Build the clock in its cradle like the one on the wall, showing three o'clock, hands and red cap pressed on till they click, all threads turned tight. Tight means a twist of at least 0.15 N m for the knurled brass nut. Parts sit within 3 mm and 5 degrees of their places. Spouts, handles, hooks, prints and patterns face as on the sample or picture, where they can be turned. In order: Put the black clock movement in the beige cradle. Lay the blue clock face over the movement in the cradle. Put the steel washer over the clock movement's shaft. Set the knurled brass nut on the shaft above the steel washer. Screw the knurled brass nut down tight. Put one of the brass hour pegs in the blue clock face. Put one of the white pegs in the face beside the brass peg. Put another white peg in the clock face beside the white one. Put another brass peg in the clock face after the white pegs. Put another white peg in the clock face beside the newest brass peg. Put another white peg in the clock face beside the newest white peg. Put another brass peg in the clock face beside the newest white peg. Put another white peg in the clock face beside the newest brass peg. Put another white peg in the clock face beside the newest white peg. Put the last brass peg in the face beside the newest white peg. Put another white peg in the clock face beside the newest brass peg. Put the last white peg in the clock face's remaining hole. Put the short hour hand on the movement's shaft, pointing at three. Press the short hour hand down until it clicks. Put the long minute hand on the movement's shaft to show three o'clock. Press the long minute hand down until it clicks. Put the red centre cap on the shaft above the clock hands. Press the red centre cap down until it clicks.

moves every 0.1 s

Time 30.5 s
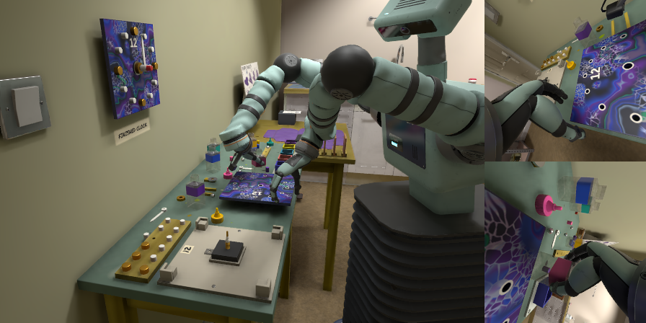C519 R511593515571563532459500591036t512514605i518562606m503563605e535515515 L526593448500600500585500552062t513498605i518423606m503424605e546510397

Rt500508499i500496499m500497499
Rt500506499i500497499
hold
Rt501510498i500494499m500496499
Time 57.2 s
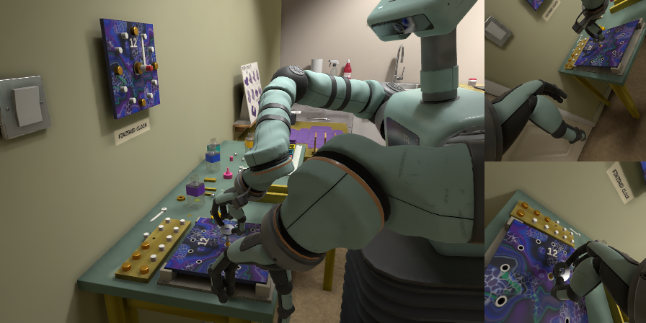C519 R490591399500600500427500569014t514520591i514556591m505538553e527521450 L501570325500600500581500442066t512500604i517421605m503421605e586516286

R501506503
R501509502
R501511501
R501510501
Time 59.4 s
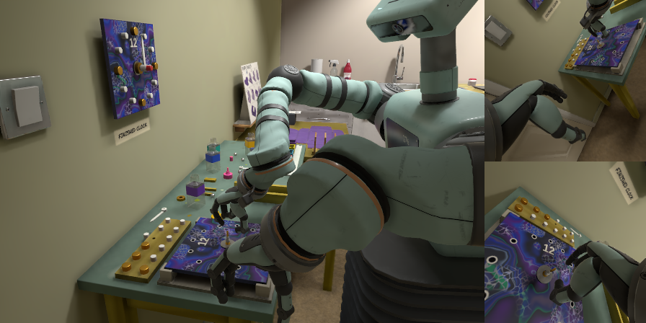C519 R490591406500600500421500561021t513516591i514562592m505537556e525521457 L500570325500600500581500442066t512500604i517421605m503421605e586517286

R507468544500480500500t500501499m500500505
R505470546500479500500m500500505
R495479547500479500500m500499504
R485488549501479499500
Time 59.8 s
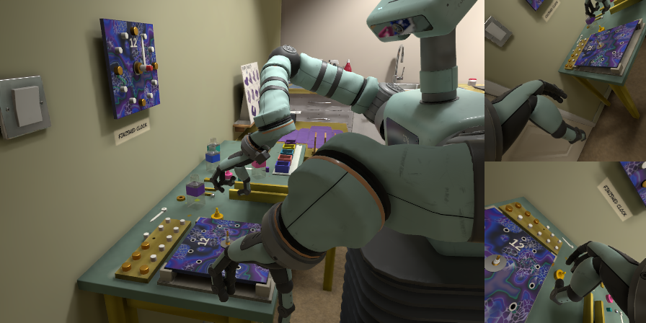C519 R490581426499600500406499533020t513516590i514562592m505537561e527510483 L501570325500600500581500442066t512500604i517421605m503421605e586517286

R478495550501480499500
R475498549500481500500m500500501e513512555
R471498546500483500500
R467498542500485500500
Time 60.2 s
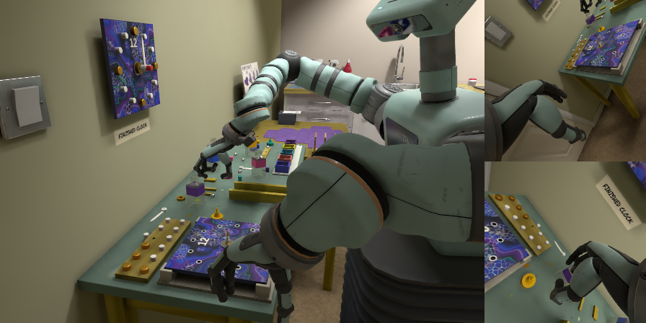C519 R477580446500600500400500506020t513517590i514562592m505536562e534514507 L501570325500600500581500442066t512500604i517421605m503421605e586517286

R464499539500486500500
R462498538500487501500
R461498538500487501500
R462501537500488501500
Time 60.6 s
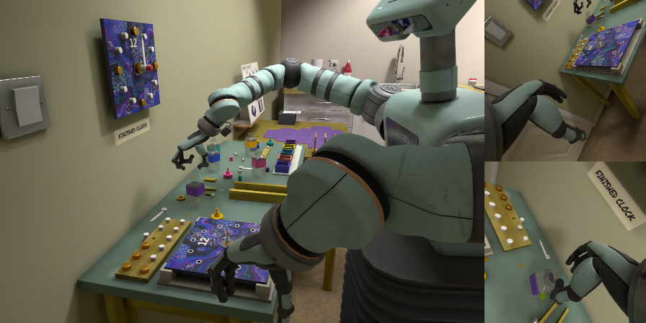C519 R460580463500600500401501485020t513517590i514562592m505536562e537520516 L500570325500600500581500442066t512500604i517421605m503421605e587517286

R468512532500490501500
R475525525500492500500
R487538514500495500500
R497545504
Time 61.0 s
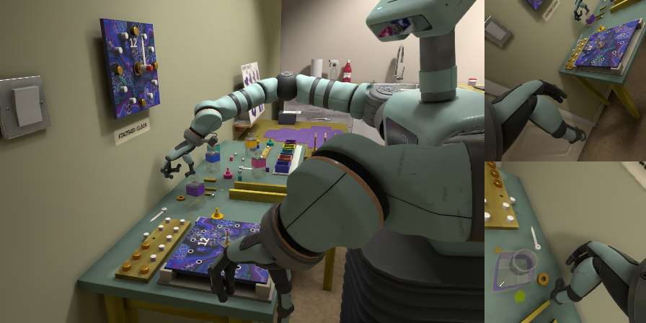C519 R450594472501600500403501475020t513517590i514562592m505536562e535530516 L500570325500600500581500442066t512500604i517421605m503421605e587517286

R501537499
R502523499
R502511500
hold
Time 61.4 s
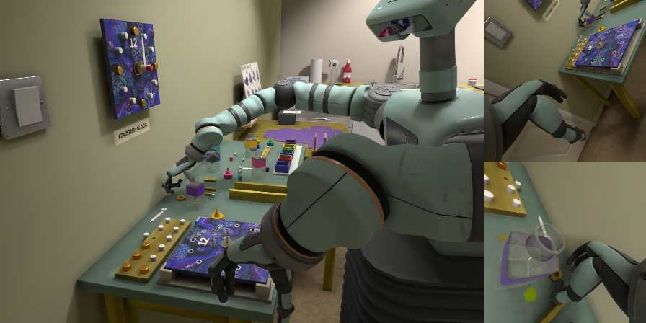C519 R450603472500600500403500475020t513517590i514562592m505536562e533536515 L501570325500600500581500442066t512500604i517421605m503421605e587517286

hold
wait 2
R502501500
R502505500
R501509500
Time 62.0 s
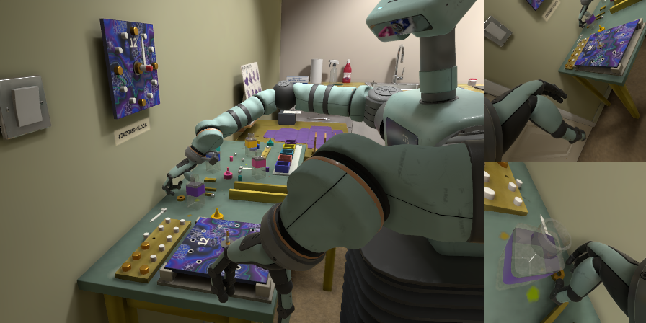C519 R450605472500600500403500475020t513517590i514562592m505536562e533537515 L501570325500600500581500442066t512500604i517421605m503421605e587517286

R501511501
R501509500
R501506500
R502503501
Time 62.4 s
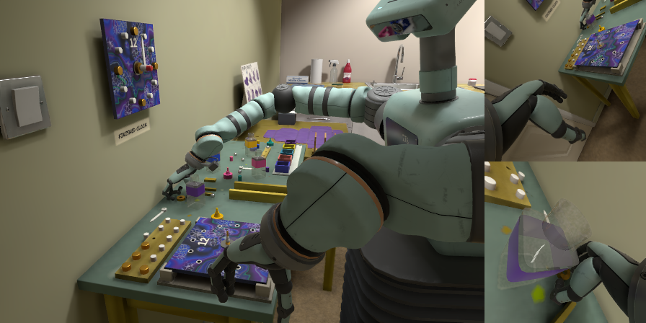C519 R450609472500600500403500475020t513517590i514562591m505536562e532539514 L501570325500600500581500442066t512500604i517421605m503421605e587517286

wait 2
Ri500500501
Rt500503500i500498501
R502499501500500500500t501508500i501492501
R502498501t501507500i501497500
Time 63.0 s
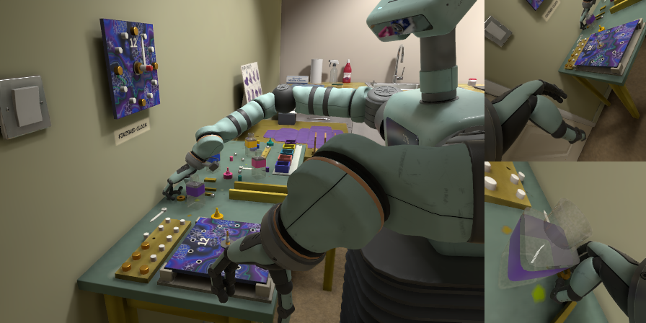C519 R450609471500600500403500475017t514519590i514560591m505536562e533539514 L501570325500600500581500442066t512500604i517421605m503421605e586517286

Rt501505498i501495498m500500498
Rt501508497i502492496m500500497
Rt501509496i502490496
R502496501i501491497m500500497
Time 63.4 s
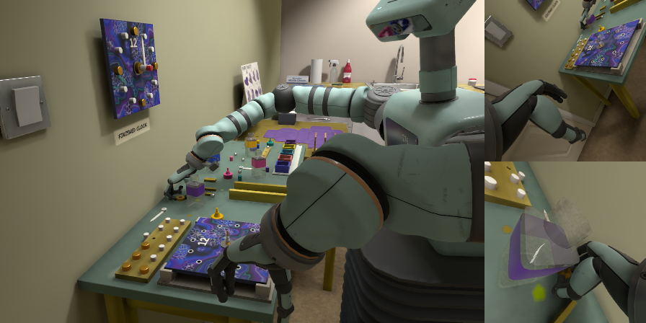C519 R451609472500600500403500475010t514523590i515556590m505537560e533539514 L500570325500600500581500442066t512500604i517421605m503421605e587517286

R502490501t501510496i501491497m500500497
R501482500i501490497
R501468500t501511496m500500497
R502455500t502511496
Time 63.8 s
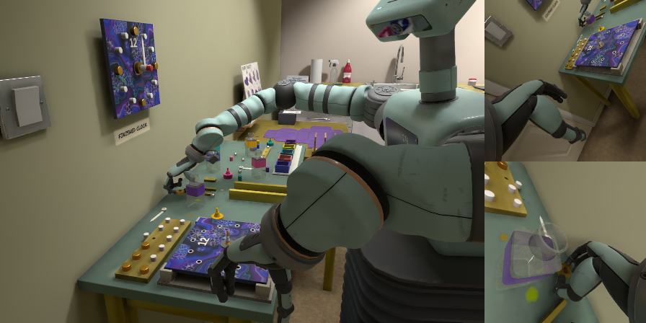C519 R451601472500600500403500475010t514524590i515556591m505537557e534535515 L500570325500600500581500442066t512500604i517421605m503421605e587517286

R503449498
R506451493500498500500m500500498
R513465478500495500500
R520481464500493500500
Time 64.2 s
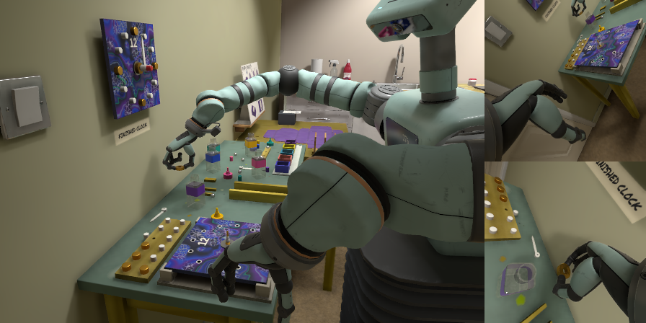C519 R453582467499600500404499472010t514524590i515556591m505537554e536524516 L501570325500600500581500442066t512500604i517421605m503421605e587516286

R523492457500491499500m500501498
R525498455499490499500
R526502454499490500500
R525503455500490500500
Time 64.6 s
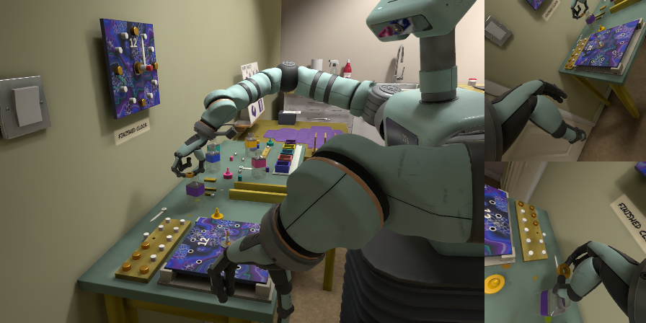C519 R464581447500600500409500459010t514524591i515556591m505538553e533522511 L500570325500600500581500442066t512500604i517421605m503421605e587517286

R525505455500490500500
R525506456499491500500
R525505456499491500500
R525505456500490500500
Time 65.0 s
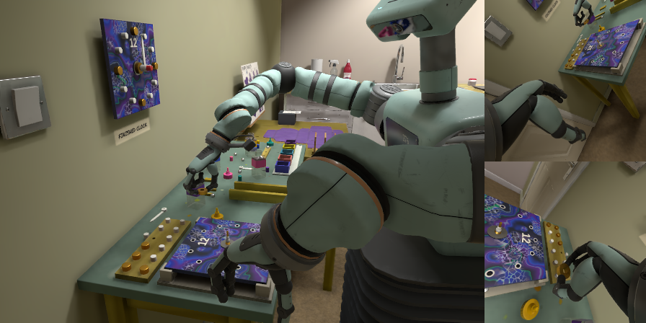C519 R474584427499600500416500446010t514524591i515556591m505538552e529522503 L500570325500600500581500442066t512500604i517421605m503421605e587517286

R526505455500490500500
R525505456500491500500
R525505457499491500500
R523505461499491500500
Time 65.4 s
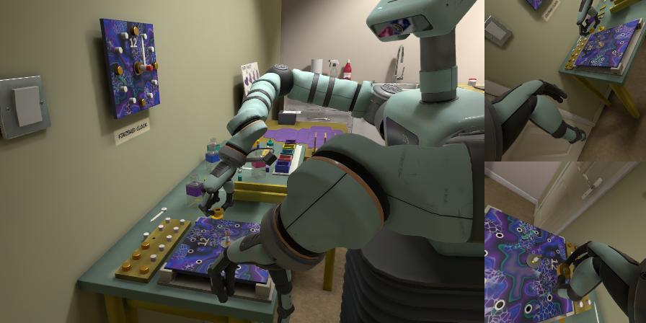C519 R485587407499600500425500434010t514524591i515556591m505538552e525523491 L500570325500600500581500442066t512500604i517421605m503421605e586517286

R516507473499494500500
R508509487500497500500
R503505497
hold
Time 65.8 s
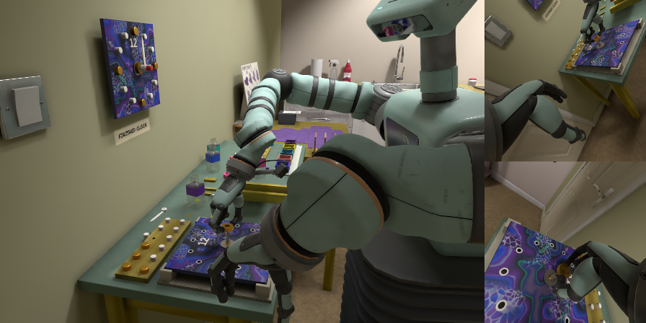C519 R489590399500600501429500430010t514524591i515556591m505538552e523526485 L500570325500600500581500442066t512500604i517421605m503421605e586517286

R501499501499500500500
hold
hold
hold
R501500502
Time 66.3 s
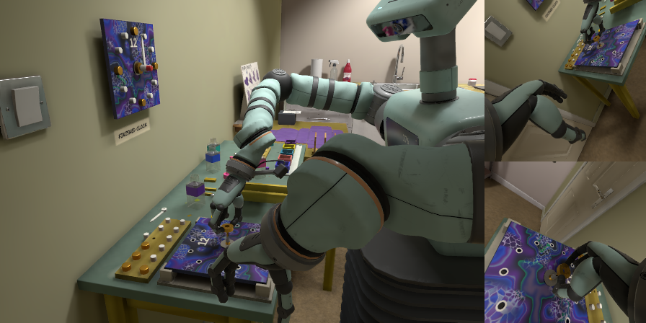C519 R489590399500600500429500430010t514524591i515556591m505538552e523526485 L501570325500600500581500442066t512500604i517421605m503421605e586517286

R502503503
R502507503
R501510502
R501511501
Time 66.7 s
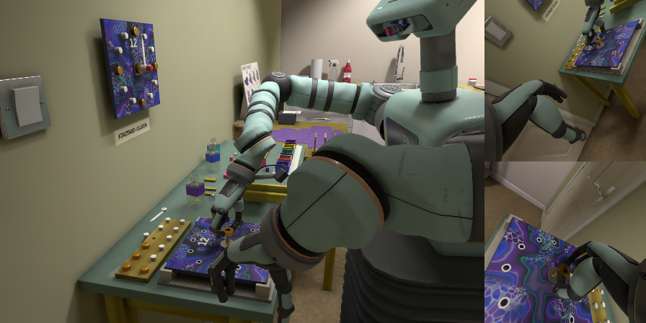C519 R489594399500600500429500430010t514524591i515556591m505538552e523528485 L501570325500600500581500442066t512500604i517421605m503421605e586517286

R501510501t503511495
R501507501
R501504500
R501502500
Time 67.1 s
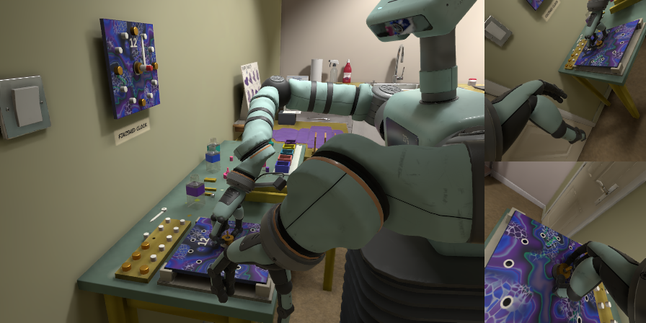C519 R489598399500600500429500430010t515524590i515556591m505538552e522531485 L500570325500600500581500442066t512500604i517421605m503421605e586517286

R502501501500503500500
R502499501500520500500
R502499501500538500500
R502499500500546500500
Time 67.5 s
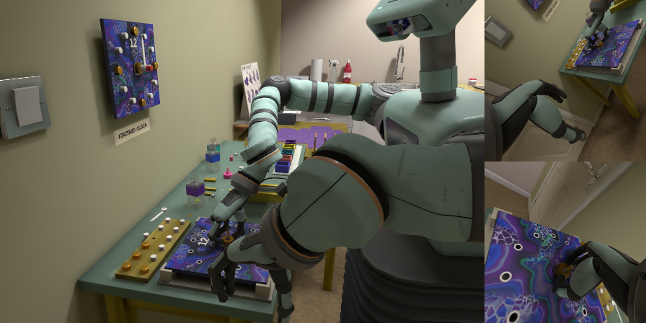C519 R489598399500600500412500453010t514524590i515556591m505538552e522529480 L501570325500600500581500442066t512500604i517421605m503421605e586517286

R502499500500548500500
R502499500500548501500
R502499500501548501500
R502499500501548500500e506505457
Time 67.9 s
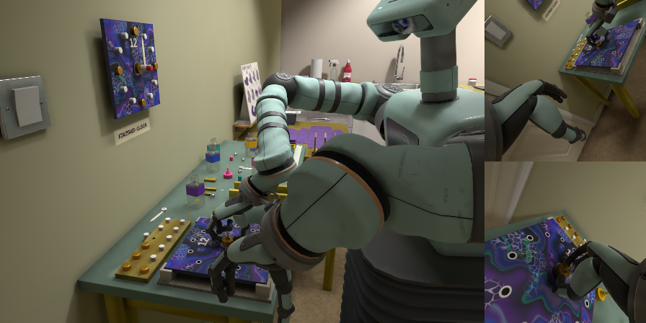C519 R489598399500600500403500524010t514524590i515556591m505538552e523526463 L501570325500600500581500442066t512500604i517421605m503421605e586517286

R501499500500548500500
R501499500500548500500
R502499500500544501500
R502499501500527501500
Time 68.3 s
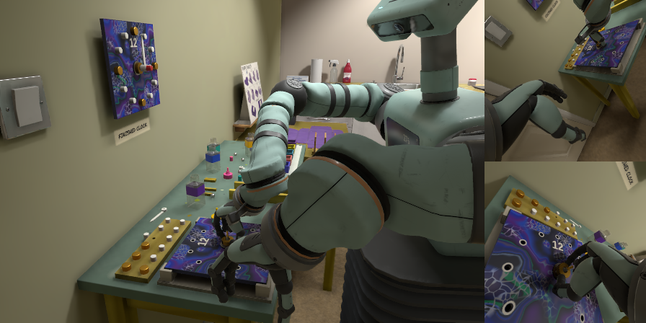C519 R490599399500600500441500581010t514524590i515556591m505538552e527530446 L501570325500600500581500442066t512500604i517421605m503421605e586516286

R501499501500510500500
hold
hold
hold
Lt501501500i500498500m500505499
